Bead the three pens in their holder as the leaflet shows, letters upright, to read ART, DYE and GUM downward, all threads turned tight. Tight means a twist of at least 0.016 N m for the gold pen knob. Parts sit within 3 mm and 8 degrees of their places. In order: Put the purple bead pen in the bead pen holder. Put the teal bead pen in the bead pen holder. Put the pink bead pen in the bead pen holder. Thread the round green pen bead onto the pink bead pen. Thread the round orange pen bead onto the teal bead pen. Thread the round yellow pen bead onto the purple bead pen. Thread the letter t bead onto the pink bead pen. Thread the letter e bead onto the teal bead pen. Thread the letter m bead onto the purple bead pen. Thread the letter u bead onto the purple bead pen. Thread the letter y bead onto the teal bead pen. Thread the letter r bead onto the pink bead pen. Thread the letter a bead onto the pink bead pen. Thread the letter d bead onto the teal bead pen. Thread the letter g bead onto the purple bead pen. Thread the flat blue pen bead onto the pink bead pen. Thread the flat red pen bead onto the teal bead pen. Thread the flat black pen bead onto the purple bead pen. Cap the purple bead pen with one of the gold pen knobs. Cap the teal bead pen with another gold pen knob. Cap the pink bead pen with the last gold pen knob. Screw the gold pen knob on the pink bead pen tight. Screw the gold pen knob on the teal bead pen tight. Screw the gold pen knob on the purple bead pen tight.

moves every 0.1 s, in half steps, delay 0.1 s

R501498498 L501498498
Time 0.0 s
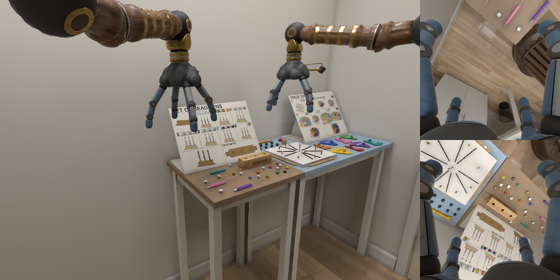C517 R587541505500600500407500462195t500390679i609500679m500609679r391500679e660477430 L478541443500600500593500538195t500610679i610500679m500390679r390500679e447475343

R493506481500496500500t500506500i494500500m500494500r506500500 L490498484
R479518458500488500500t500512500i489500500m500489500r511500500 L474496461500496500500
R468528436500482500500i489500500m500489500r511500500 L455494435500494500500e483508438
R460534421500480500500t500509500i489500500m500489500r511500500 L440494414500494500500e478506417
R456538414500478500500t500506500i489500500m500489500r511500500 L426494401500492500500e480504402
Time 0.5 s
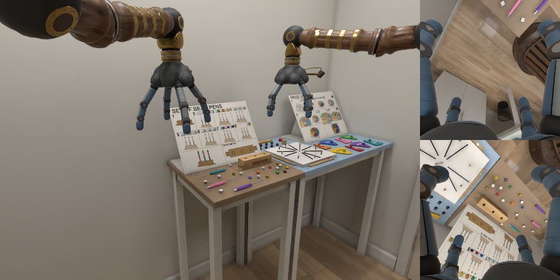C517 R582546495500600500412500453176t500402679i598500679m500598679r402500679e660481426 L471540434500600500592500540195t500610679i610500679m500390679r390500679e445477335

R456542412500476500500t500505500i489500500m500489500r511500500 L423494395500490500500e483502397
R456544412500474500500t500505500i489500500m500489500r511500500 L423494395498490500500e487498398
R456544414500476500500t500507500i489500500m500489500r511500500 L425494397496492499500e490494401
R456542414500476500500t500508500i489500500m500489500r511500500 L425492397496492499500e495488402
R456542414498476500500t500508500i489500500m500489500r511500500 L425492397498490500500e497484404
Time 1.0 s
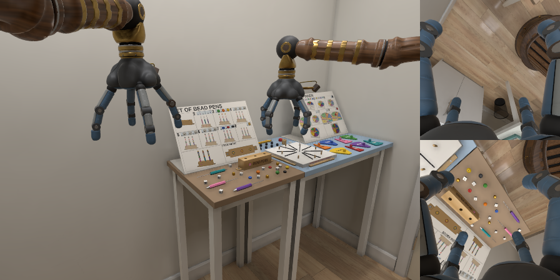C517 R569557471500600501425500434150t500412679i582500679m500582679r418500679e658490416 L450539406500600501588499547195t500610679i610500679m500390679r390500679e441478304

R458542414498474500500t500508500i489500500m500489500r511500500 L425492395498490500500e501482405
R458542412500474500500t500509500i489500500m500489500r511500500 L425494395498490500500e505480410
R458542412500476500500t500509500i488500500m500488500r512500500 L425494395498492500500e508476414
R456542414500476500500t500509500i488500500m500488500r512500500 L427492396498492500500e511474419
R456542414498476500500t500509500i488500500m500488500r512500500 L431492402498492500500e495452423
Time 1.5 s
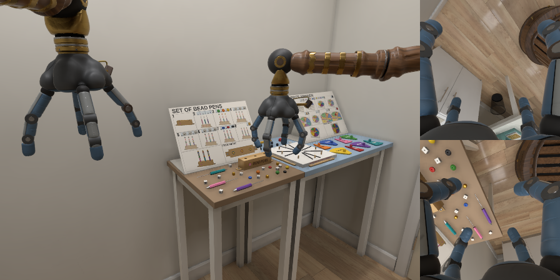C517 R557569448500600500442501418121t500425679i565500679m500565679r435500679e654495409 L429537377500600501584500555195t500610679i610500679m500390679r390500679e443473276

R458542414498476500500t500511500i487500500m500487500r512500500 L436492409498492500500e485440430
R459542415500476502500t500512500i487500500m500487500r513500500 L446492423498492500500e482438443
R458542414500476502500t500512500i487500500m500487500r513500500 L460494440498494499500e479440458
R459540415500476500500t500513500i487500500m500487500r513500500 L476496463e486462477
R459540417500476500500t500513500i487500500m500487500r513500500 L492496485500498500500e496488493
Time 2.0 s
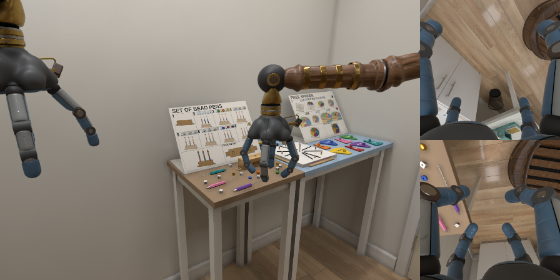C517 R544581424500600500463500407085t500442679i547500679m500547679r453500679e647499405 L414536356500600499580500560195t500610679i610500679m500390679r390500679e441458257

R465536426499480502500t500513499i487500499m500487499r513500499
R473528441499484502500t500513499i486500499m500486499r513500499
R484518461500490502500t500513500i494500500m500494500r508500500 L504498499
Rt500511500i495500500m500495500r505500500
R501498498t500511500i496500500m500496500r504500500
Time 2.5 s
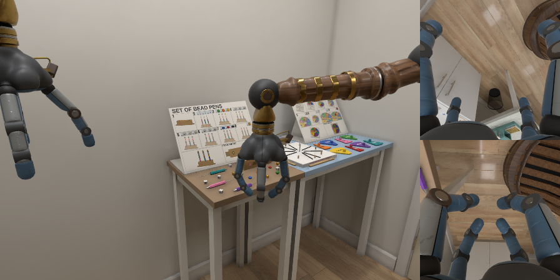C517 R536589408500600500478500403048t500462679i530500679m500531679r469500679e639501402 L413536356500600500580500561195t500610679i610500679m500390679r390500679e441456256

Rt500503499i493500498m500493498r507500498
Rt500511494i479500490m500479490r521500490
Rt500503500i499500500m500499500r501500500
Rt500507498i492500497m500492497r507500497
R504498499t500513494i484500491m500484491r515500491 L504496499
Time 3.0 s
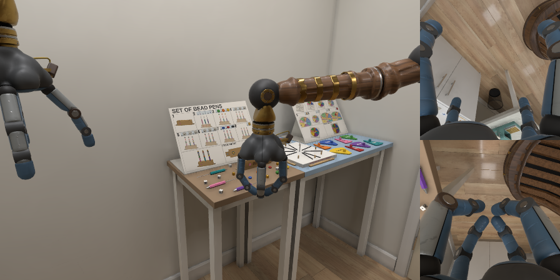C517 R536589408500600500477500403025t500474676i518500675m500519675r481500675e639501402 L413536356500600500580500561195t500610679i610500679m500390679r390500679e441457256

R506498499500498500500t500499502i507500503m500507503r493500503 L506496499
hold
hold
R501498498
B503499500
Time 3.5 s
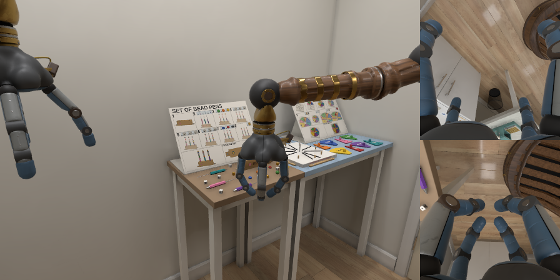C517 R536589408500600500478500402032t500473679i525500678m500525678r474500678e639501402 L414536356500600500580500561195t500610679i610500679m500390679r390500679e441457255

B511496500
B522492500
B533489501
B541486501
B545484501
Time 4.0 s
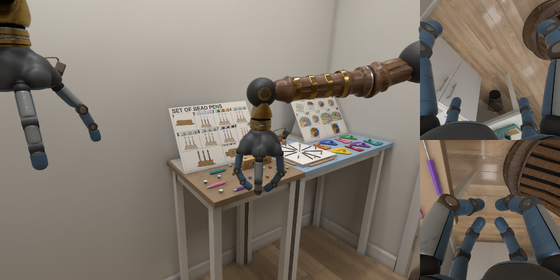C517 R536589419500600501479501402034t500473679i526500679m500527679r473500679e639501411 L413536366500600500579500561195t500610679i610500679m500390679r390500679e440457265

B547483500
B546484500
B541486501
B534488501
B525491500
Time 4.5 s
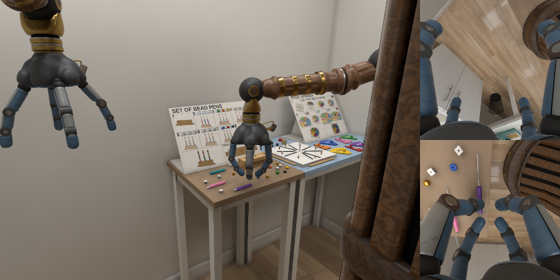C517 R534589446500600500479500402034t500473679i526500679m500526679r473500679e637501437 L412536393500600499579500561195t500610679i610500679m500390679r390500679e439456290

B515495500
hold
hold
hold
hold
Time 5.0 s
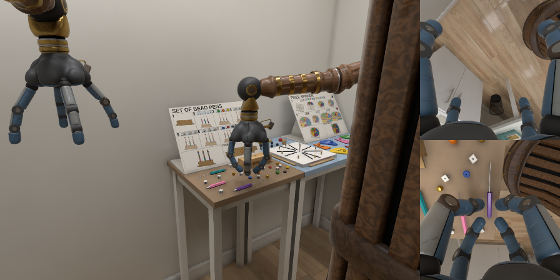C517 R534589451500600500479500402034t500473679i526500679m500527679r473500679e637501445 L411536397500600500579500561195t500610679i610500679m500390679r390500679e439456297

hold
hold
L502498501
hold
hold
